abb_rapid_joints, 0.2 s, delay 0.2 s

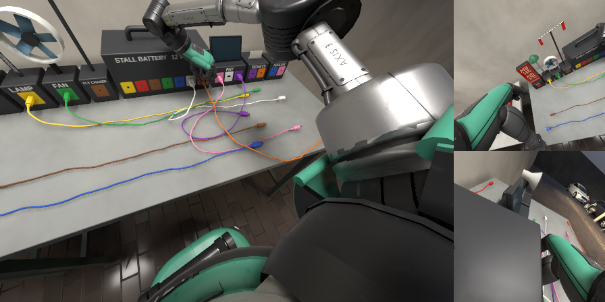R joints 118 21 -127 57 -89 101 -36, 630 -305 57, 9 -8 -99, -42 -91 4, 9, tips 12 35 123, 23 58 126, 6 60 125, -10 43 56, -22 41 51. L joints 140 59 -66 101 96 -114 43, 411 259 439, 0 0 -100, -100 0 0, 96, tips 15 12 123, 21 -106 124, 4 -106 125, -13 -107 122, -28 -104 102. Torso joints 177. Base. Head -34 46. Camera 155 -46 388, 41 -39 -82, -55 -82 12
T_ROB_R: MoveAbsJ [117.5,21.4,-126.9,56.9,-88.6,101.3,-35.6], vmax, fine, tool0;
T_ROB_R: g_MoveTo 9.0;
T_ROB_R: Set_thumb [11.5,35.1,123.4];
T_ROB_R: Set_index [23.2,58.4,126.2];
T_ROB_R: Set_middle [5.8,59.8,125.4];
T_ROB_R: Set_ring [-9.9,43.1,56.1];
T_ROB_R: Set_little [-21.7,41.3,50.8];
T_ROB_L: MoveAbsJ [140.3,59.3,-66.4,101.5,95.7,-114.0,43.5], vmax, fine, tool0;
T_ROB_L: g_MoveTo 96.0;
T_ROB_L: Set_thumb [15.0,12.0,123.1];
T_ROB_L: Set_index [21.1,-105.7,124.2];
T_ROB_L: Set_middle [4.0,-106.2,125.3];
T_ROB_L: Set_ring [-12.5,-106.9,121.5];
T_ROB_L: Set_little [-28.1,-104.4,102.2];
Set_torso [176.7];
Set_base [0.0,0.0,0.0];
Set_head [-34.4,45.9];

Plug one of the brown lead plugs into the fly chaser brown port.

T_ROB_R: MoveAbsJ [126.1,27.8,-125.6,76.8,-88.7,104.0,-30.2], vmax, fine, tool0;
T_ROB_R: g_MoveTo 18.2;
T_ROB_R: Set_thumb [13.4,30.8,124.1];
T_ROB_R: Set_index [23.5,63.5,125.3];
T_ROB_R: Set_middle [5.8,63.8,125.4];
T_ROB_R: Set_ring [-9.9,41.9,60.2];
T_ROB_R: Set_little [-21.8,39.1,55.9];
T_ROB_L: MoveAbsJ [140.3,59.4,-66.4,101.5,95.7,-114.0,43.4], vmax, fine, tool0;
Set_base [-0.5,0.1,0.0];
